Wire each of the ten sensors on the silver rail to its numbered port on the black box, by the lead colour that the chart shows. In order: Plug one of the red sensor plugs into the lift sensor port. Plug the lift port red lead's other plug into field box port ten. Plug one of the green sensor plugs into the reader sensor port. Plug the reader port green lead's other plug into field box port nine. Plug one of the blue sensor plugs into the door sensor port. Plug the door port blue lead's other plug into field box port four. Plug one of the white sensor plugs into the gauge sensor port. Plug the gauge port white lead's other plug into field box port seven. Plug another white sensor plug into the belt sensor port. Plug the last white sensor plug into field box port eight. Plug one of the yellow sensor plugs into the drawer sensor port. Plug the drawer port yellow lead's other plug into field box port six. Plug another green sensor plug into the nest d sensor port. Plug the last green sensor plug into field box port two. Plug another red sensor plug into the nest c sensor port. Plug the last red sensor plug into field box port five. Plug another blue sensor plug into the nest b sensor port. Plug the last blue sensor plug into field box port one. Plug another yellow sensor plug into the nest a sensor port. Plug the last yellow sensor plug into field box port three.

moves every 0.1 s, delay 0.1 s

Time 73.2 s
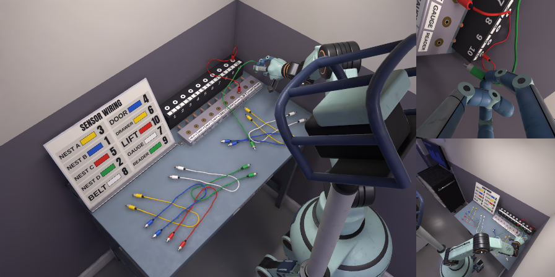C554 R553778547435543563467410528015t500528602i506504644m490505643e594683450

R495529515496515504500i487497493m512498494
R495522511497512503500t500500498i486497492m513497493
R495515507499507502500m514497493
R496508504i486497492
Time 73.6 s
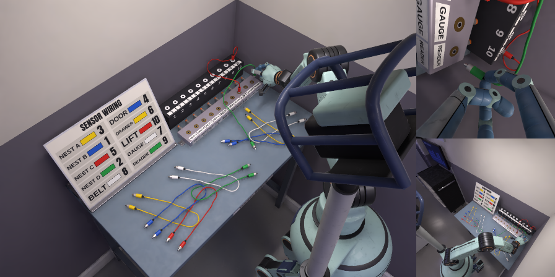C554 R553790554446544572479410539014t500528601i506504643m490505643e590692456

hold
R498500500500500500500
hold
hold
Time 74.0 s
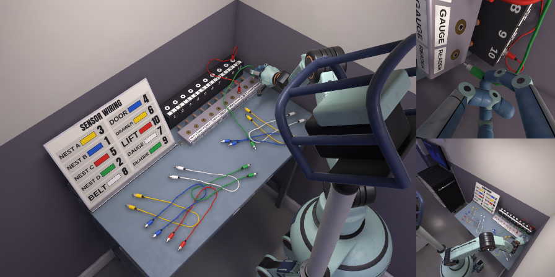C554 R552792554447543573480410539014t500528601i506503643m491504643e589694458

hold
hold
R500503500499500500500
R499505500498500501500
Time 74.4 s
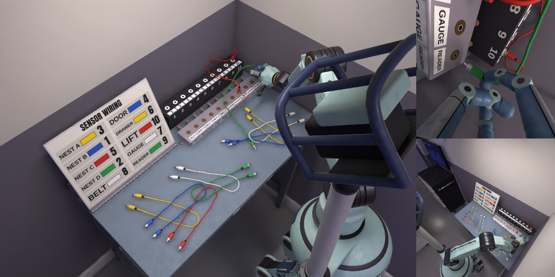C554 R552792554447543573480410539014t500528601i506503643m491504643e589694458

R499507500497500501500
R499508499497500501500
R500506499497500501500
R500504500
